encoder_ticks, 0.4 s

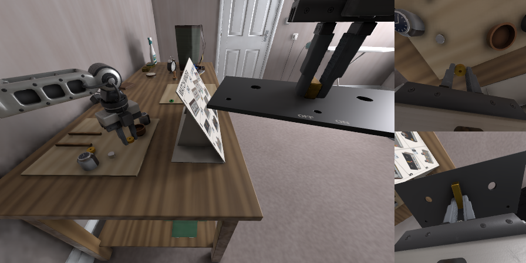R joints 141 42 -99 105 134 -105 86, 324 -164 1104, 0 -1 -100, -34 -94 1, 14. L joints 96 46 -95 89 -86 89 -84, 496 236 858, 1 0 -100, 79 -61 1, 26. Torso joints 291. Base. Head 0 38. Camera 127 0 1177, 79 0 -61, 0 -100 0
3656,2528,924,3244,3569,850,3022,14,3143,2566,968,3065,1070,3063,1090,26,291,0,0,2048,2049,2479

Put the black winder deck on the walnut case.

3658,2527,925,3241,3571,847,3022,0,3251,2595,1012,3216,1170,3163,1166,0,290,0,0,2048,2050,2480
